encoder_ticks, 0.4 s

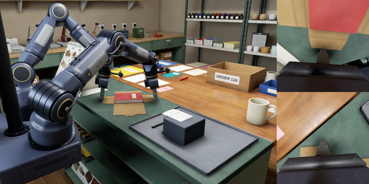R joints -25 71 -18 49 -12 62 57, 656 -39 14, 15 -10 -98, -56 -83 0, 0. L joints -8 41 1 102 -30 55 -1, 434 163 14, -15 10 -98, -55 -84 0, 0. Torso joints 451. Base. Camera -141 -934 481, 57 75 -34, 79 -61 -2
1761,2855,1845,2603,1913,2750,2698,0,1952,2512,2065,3203,1705,2679,2039,0,451,0,0,2048

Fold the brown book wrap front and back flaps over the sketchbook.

1765,2852,1851,2594,1920,2768,2690,0,1953,2496,2067,3216,1703,2665,2037,0,451,0,0,2048
